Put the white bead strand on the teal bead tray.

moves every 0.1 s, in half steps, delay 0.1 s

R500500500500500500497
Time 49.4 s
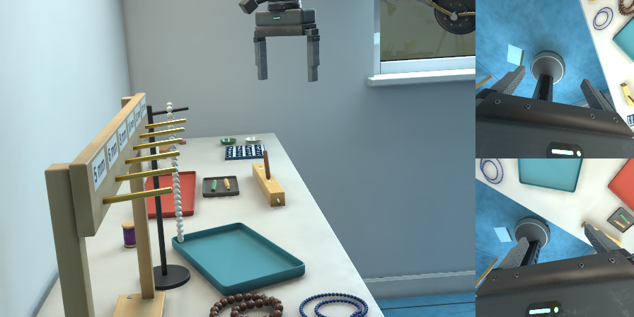C514 R522529531500600500425500567110e549438584 L603509451500600500425500567110e671421450

R496500496498502502500
R490502488494502506494
R481504476490506512500
R471508467486508518493
R461510459483510524500
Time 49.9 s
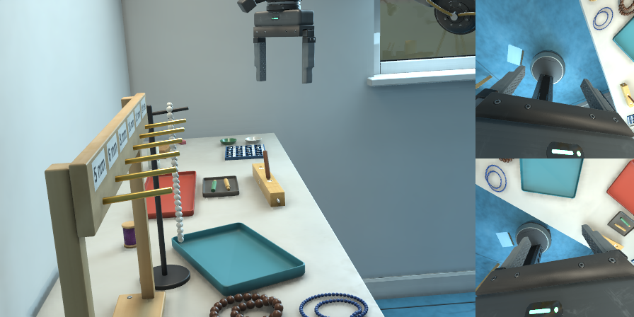C514 R520530528494600496427499569095e549439585 L603509451500600500425500567110e670421450

R455510453481512528492
R453508449479512531500
R453508449477514531493
R453508449477514531500
R453508449477512531493
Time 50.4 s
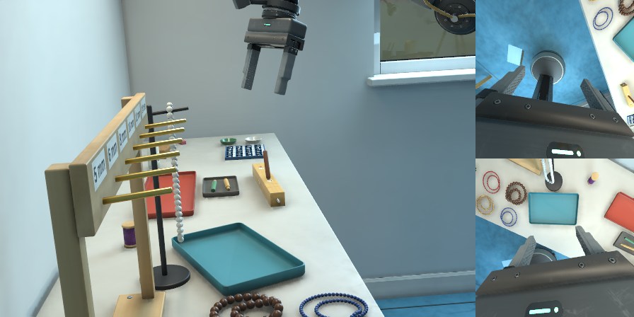C514 R508533516470593481436495577079e546442584 L603509451500600500425500567110e670421450

R455506449479512531500
R455506451479512531492
R455506453477512531500
R457506457477512531496e477530475
R453508459477514531500e473536469
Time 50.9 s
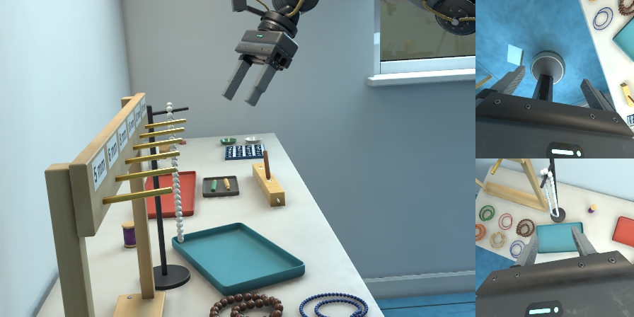C514 R498534505448580470445495583064e542447578 L603509451500600500425500567110e670421450

R447512457479514531500e471542463
R443518459479512531500e465558469
R445522465481510528500e467562475
R451520479483510522500
R464514485486506516500
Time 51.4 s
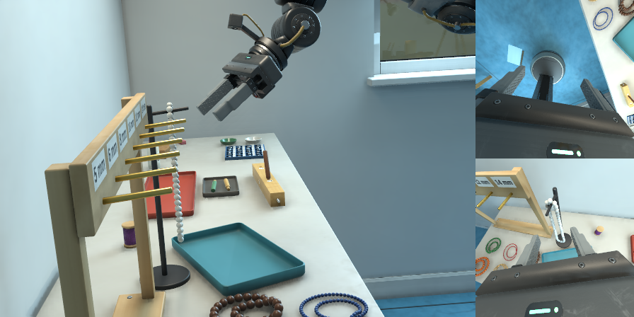C514 R484538494425556465456498590060e534458570 L603509451500600500425500567110e670421450

R482508492492504510500
R494502496
hold
hold
hold
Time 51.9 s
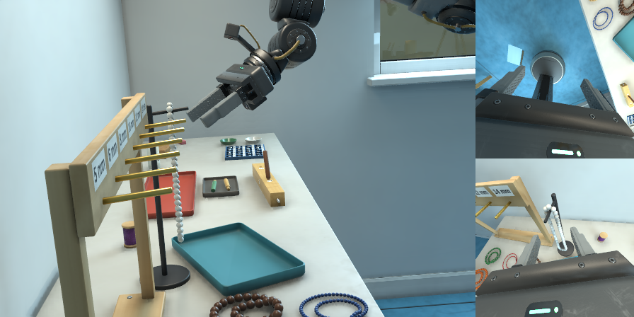C514 R480540493421550464459500591060e532463568 L603509451500600500425500567110e670421450

R490506496
R480514490
R468520485
R464524483
R460524481
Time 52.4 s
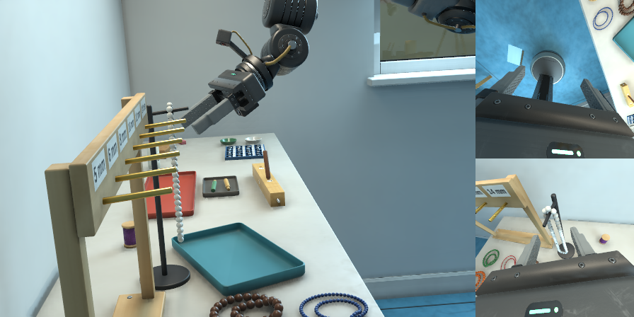C514 R476543491421550464459500591060e532465566 L603509451500600500425500567110e670421450

R460524483
R466520485
R474516487
R486510492
hold
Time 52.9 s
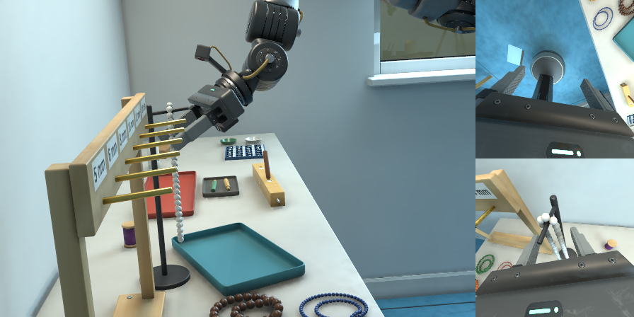C514 R467548487421550464459500591060e530470560 L603509451500600500425500567110e670421450

hold
R502498500500500502460
R500498500500500502460
R500500500500500500460
R500500500500500500460
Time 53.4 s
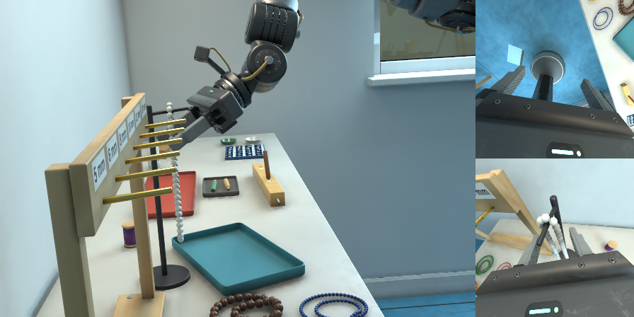C514 R467548487421550464458500591049e530470560 L603509451500600500425500567110e670421450

R502500500500500500460
hold
hold
R500500500
hold
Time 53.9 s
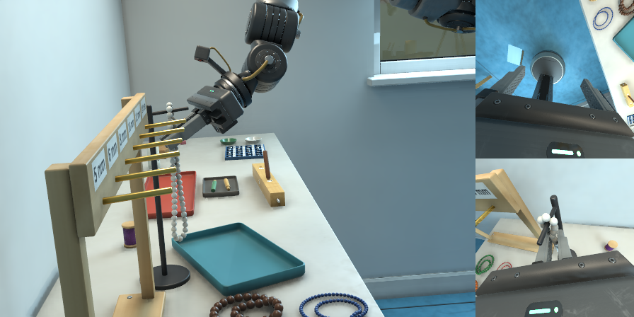C514 R467548487421550464458500591012e530470560 L603509451500600500425500567110e670421450

hold
R514492502
R528484503
R546484503
R556488503
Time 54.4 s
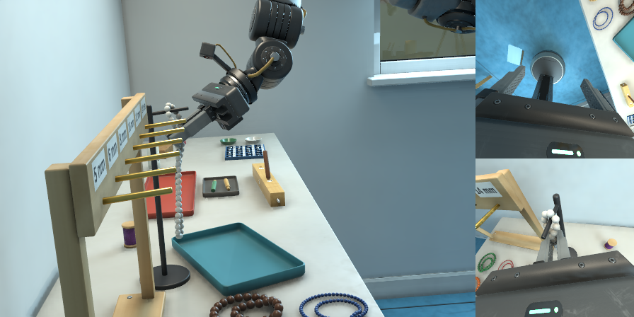C514 R470547487421550464458500591009e530469561 L603509451500600500425500567110e670421450

R564496502
R560502503500502498500
R546508503504502490500e500502498
R532512503510502480500
R524516503515502470500
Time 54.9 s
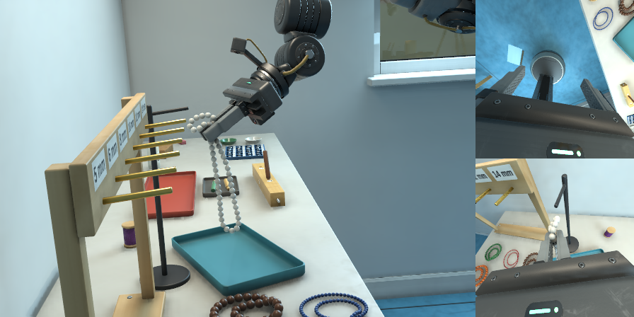C514 R484547488423554464458500591009e531467561 L603509451500600500425500567110e670421450

R524518503517502464500
R528522501517502462500
R528524501517500462500
R528524503517500462500
R526524505517500462500
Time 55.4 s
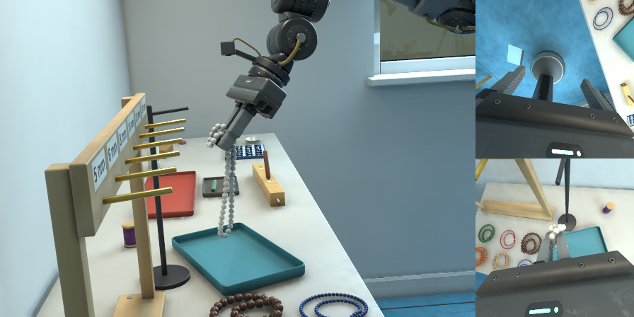C514 R491552488443578474459500591009e532464559 L603509451500600500425500567110e670421450

R526522503517500464500
R524520503515500468500
R520514502511500474500
R514510502508500482500
R508504502506500490500
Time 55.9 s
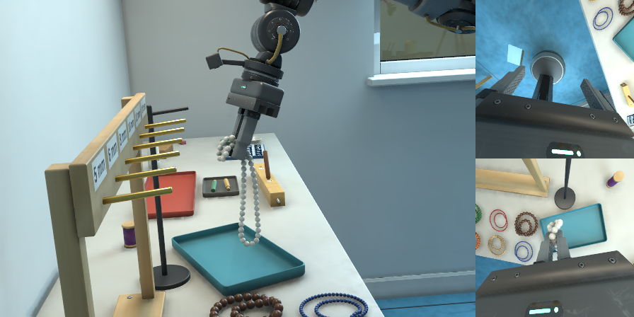C514 R496557489466593484459500591009e533463554 L603509451500600500425500567110e671421450

hold
hold
R500498500500500498500
hold
hold
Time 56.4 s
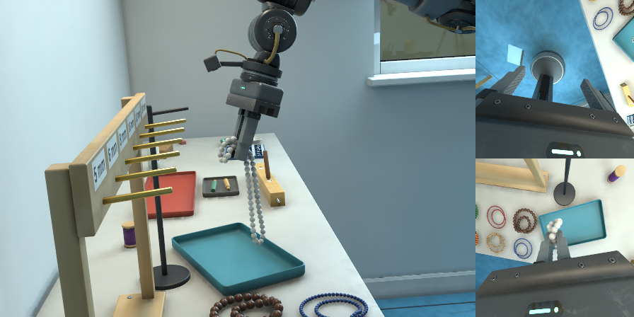C514 R497557489469594486458500591009e533463552 L603509451500600500425500567110e671421450

hold
hold
hold
hold
hold
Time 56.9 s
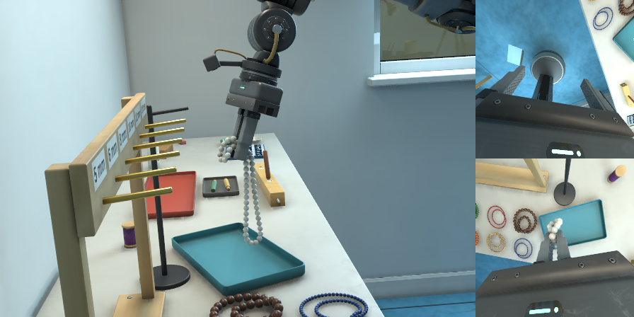C514 R497557489469594486458500591009e533463552 L603509451500600500425500567110e671421450

hold
hold
hold
hold
hold
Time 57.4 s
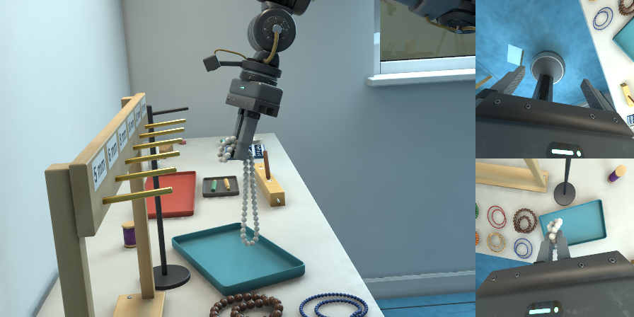C514 R497557489469594485458500591009e533463552 L603509451500600500425500567110e671421450

hold
hold
hold
hold
hold
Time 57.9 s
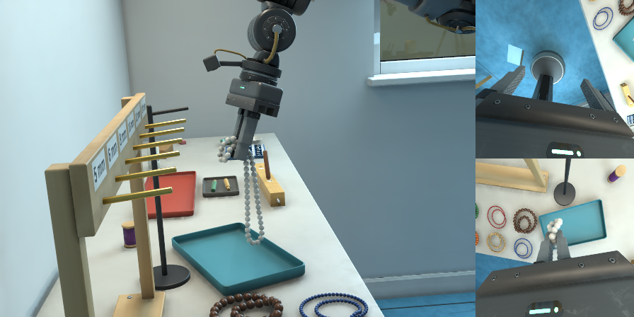C514 R497557489469594485458500591009e533463552 L603509451500600500425500567110e671421450

hold
hold
hold
hold
hold
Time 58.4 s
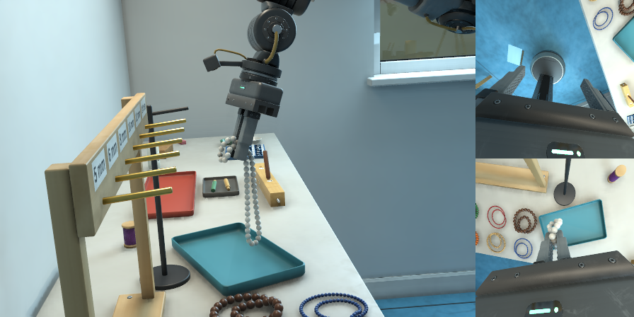C514 R497557489469594485458500591009e533463552 L603509451500600500425500567110e671421450

hold
hold
hold
hold
hold
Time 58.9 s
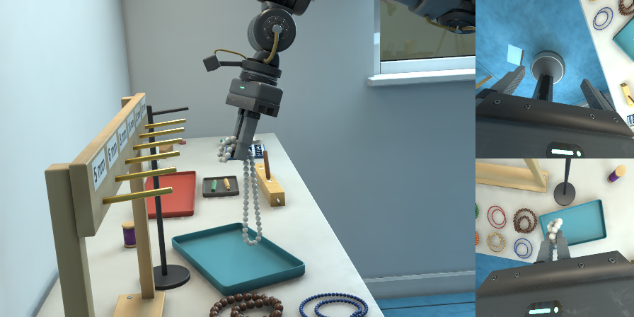C514 R497557489469594485458500591009e533463552 L603509451500600500425500567110e671421450

hold
hold
hold
hold
hold
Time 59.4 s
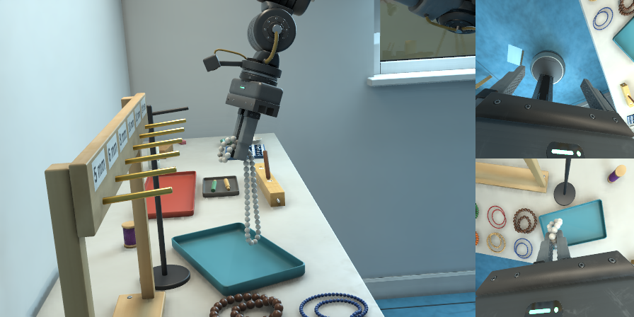C514 R497557489469594485458500591009e533463552 L603509451500600500425500567110e671421450

R500502500 L502502500
R500512500e498516500 L502510500e500510500
R502526500e498530502 L500526500e500526500
R502544500e498544500 L500542500e498542500
R500554500e498550498 L498554500e496548496
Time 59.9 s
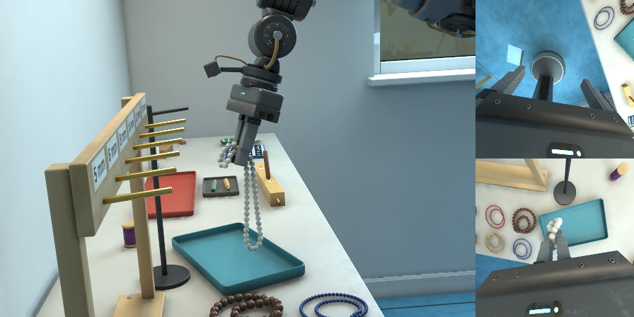C514 R497560489469594485458500591009e533466553 L603513451500600500425500567110e670423450

R500554500e498550498 L500554500e498548496
R500550500e500548498 L500550500e498546498
R502544500e500544500 L502544500e500544500
R502542502e500542500 L502542500e500544500
R500542500e500542500 L502542500e500544500
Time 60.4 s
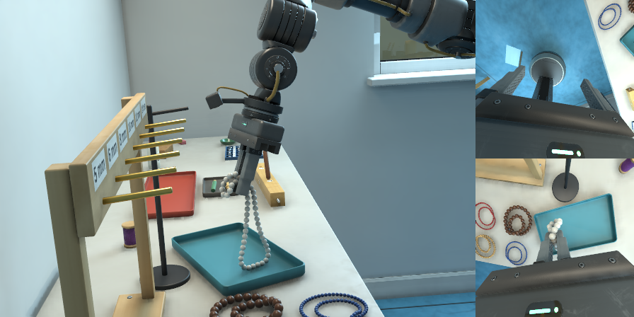C514 R497573489469594485458500591009e532479552 L603526451500600500425500567110e670435450

R500544500e500544500 L500544500e500544500
R500538500e502540500 L500538500e502542502
R500524500e504532502 L500526500e504536506
R502508500
R502500500
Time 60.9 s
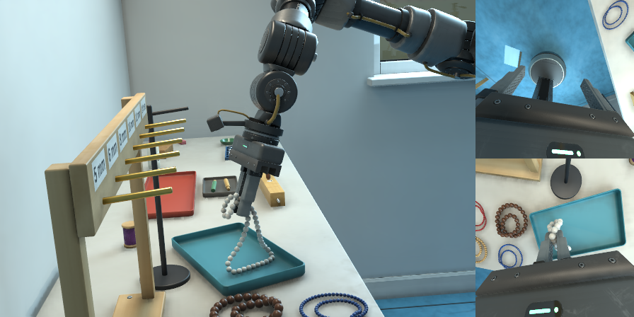C514 R496582489469594485458500591009e533489553 L603534451500600500425500567110e670445450

hold
hold
hold
hold
R496510510
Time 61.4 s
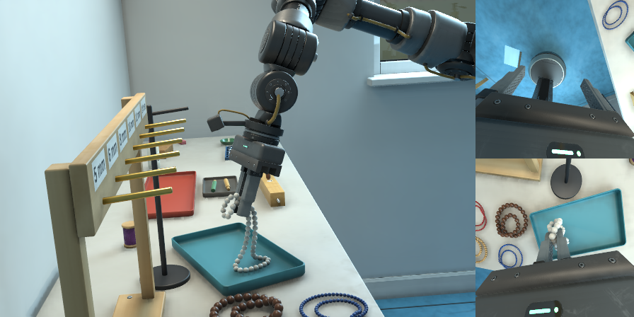C514 R497582489469594485458500591009e533489553 L603534451500600500425500567110e671446450

R493520522
R485536536
R479546545
R475554553
R473556555
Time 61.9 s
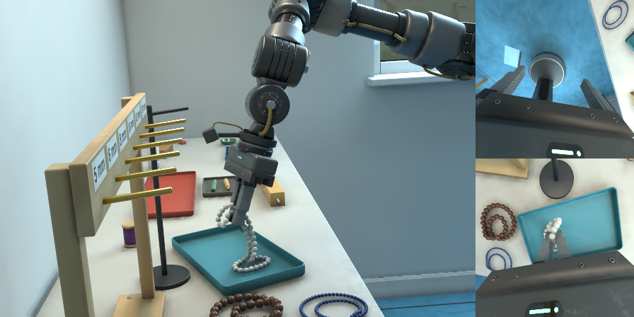C514 R493589497469594486458500591009e531493557 L603534451500600500425500567110e671446450

R475552551
R477546547
R481538540
R485532536
R487526532
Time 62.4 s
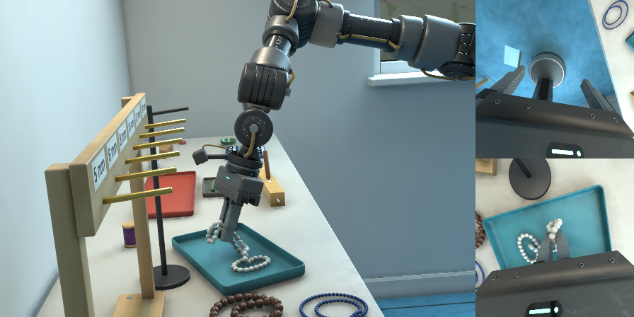C514 R488600508469594486458500591009e528501565 L603534451500600500425500567110e671446450

R489520526
R492510516
R496504506502502500500
hold
hold
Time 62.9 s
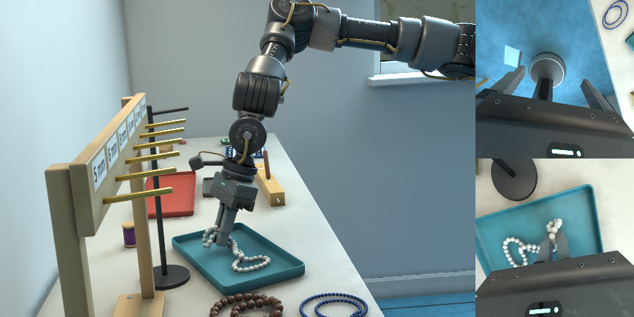C514 R485605513469594486459500591009e528503569 L603534451500600500425500567110e671446450

hold
hold
R502500500500500500537
hold
hold
hold
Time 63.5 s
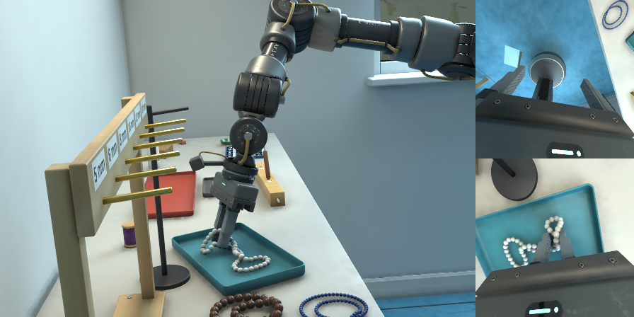C514 R485605513468594486459500591026e528503568 L603534451500600500425500567110e671446450

hold
hold
R502494502
R506482504
R510466506
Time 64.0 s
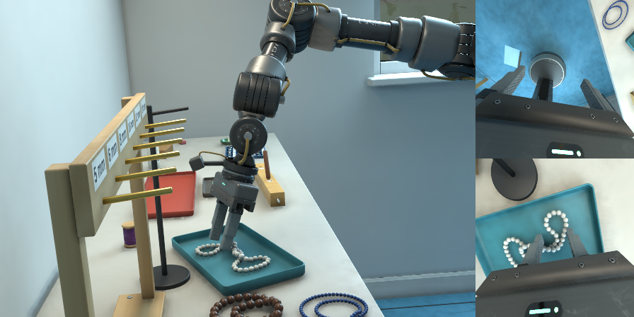C514 R485605513469594486459500591046e528503568 L603534451500600500425500567110e671446450

R514448506
R516432508
R512416506
R508408504
R506410502
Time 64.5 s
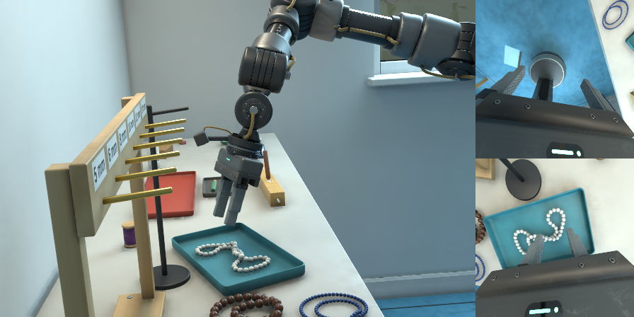C514 R488591515468594486459500591046e530495574 L603534451500600500425500567110e671446450

R504422502
R502440500
R502460500
hold
R500494500
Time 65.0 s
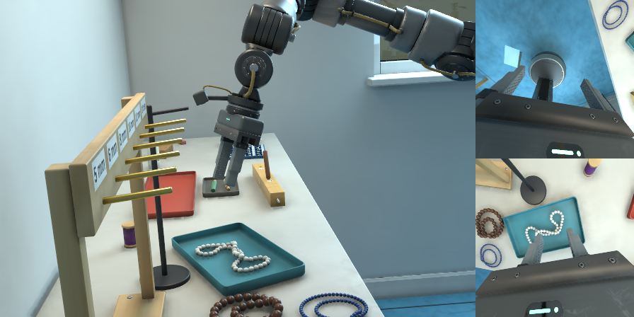C514 R489574515468594486459500591046e534486577 L603534451500600500425500567110e671446450

hold
hold
hold
hold
hold
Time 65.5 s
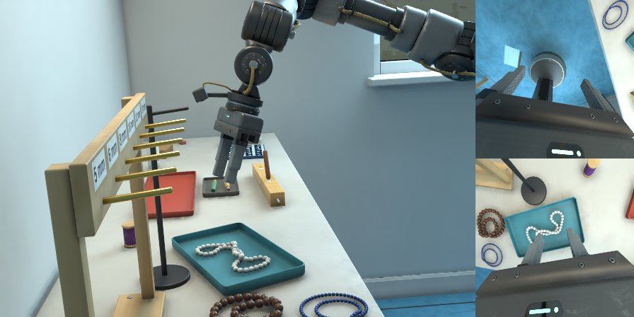C514 R489573515469594486459500591046e534486577 L603534451500600500425500567110e671446450

hold
hold
hold
hold
hold
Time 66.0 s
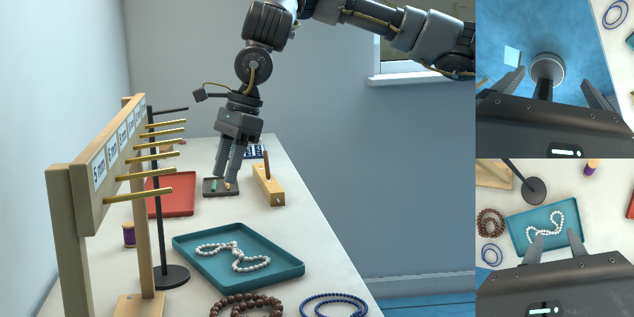C514 R489573515469594486459500591046e534486577 L603534451500600500425500567110e671446450

done
